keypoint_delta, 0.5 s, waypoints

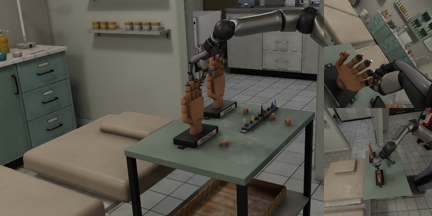R 99 396 1479, -1 100 1, -88 -1 47, 11, tips 13 27 104, 20 50 105, 5 52 105, -9 36 47. Base. Camera 1468, -3 31 95, 100 8 0

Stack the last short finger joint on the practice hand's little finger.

R500514500490499506510499495t501509497i499496499m500495498r500500500 B500500500
